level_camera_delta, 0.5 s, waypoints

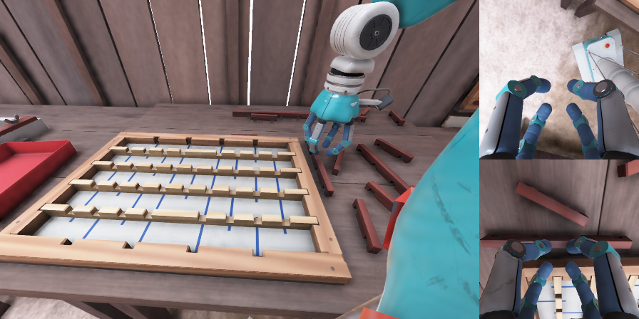R 187 224 337, 0 100 0, -77 0 -64, 28, tips 0 -21 123, 20 0 123, 0 20 123, -21 0 123. L -435 51 -65, 1 100 -1, 39 0 92, 31, tips 0 22 123, 22 0 123, 0 -22 123, -22 0 123. Base. Head -43 38. Camera 277, 0 61 79, 100 0 0

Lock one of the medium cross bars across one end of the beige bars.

R504520503500501500501t500501500i500500500m500500500r500500500 L500500500500500500501t500501499i500500500m500500500r500500500 B500500500
